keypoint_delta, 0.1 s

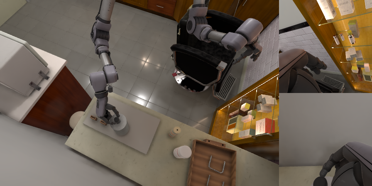R -127 790 195, 63 71 -32, -55 11 -83, 13, tips 15 27 124, 22 67 125, 5 44 74, -11 40 66, -27 38 60. L 555 675 481, -1 99 -12, -96 -5 -28, 96, tips 15 12 123, 26 -105 124, 5 -106 125, -16 -106 122, -40 -102 103. Base. Camera 1054, 0 92 40, 100 0 0

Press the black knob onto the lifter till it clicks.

R500500500497500495503499504t500504500i499496500m500500500r500500500l500500499 L500500500 B500500500
